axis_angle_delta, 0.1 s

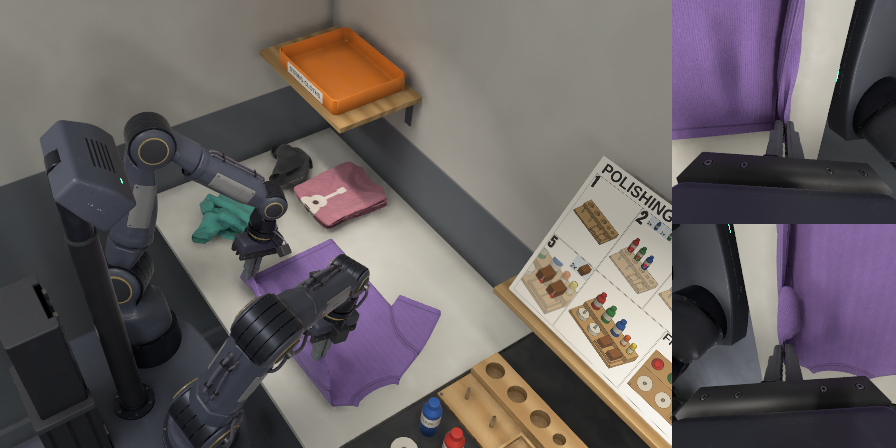R 334 -175 100, -28 0 -96, 96 0 -28, 4. L 336 139 47, -30 0 -95, -95 1 30, 3. Base. Camera -157 -914 1404, 40 57 -72, 83 -55 3

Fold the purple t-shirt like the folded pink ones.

right position: 2.6 0.1 -0.3; rotation: -0.04 1.00 0.00 4.7; gripper: 0.3
left position: 0.8 0.0 0.0; rotation: -0.02 1.00 0.00 5.2; gripper: 0.0
base: 0.0 0.0 0.0
